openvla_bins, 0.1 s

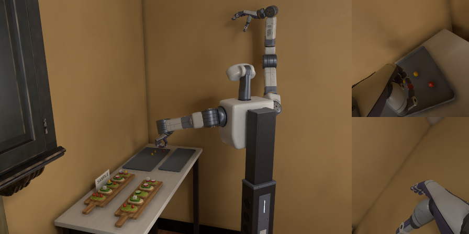R 427 -627 2044, -56 62 55, -60 -76 25, 96, tips 15 -12 123, 21 106 124, 4 106 125, -13 107 122, -28 104 102. L -116 244 2352, 3 97 25, 98 3 -20, 4, tips 18 -33 106, 18 -59 108, 7 -44 66, -10 -41 59, -21 -41 53. Base. Camera 871, -2 -97 -25

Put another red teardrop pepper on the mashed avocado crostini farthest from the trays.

128 128 128 128 128 128 255 128 128 128 128 128 128 128 128 128 128 128 128 128 128 128 125 121 109 128 118 126 1 128 128 128 128 128 128 128 128 128 128 128 128 128 128 128 128 128 128
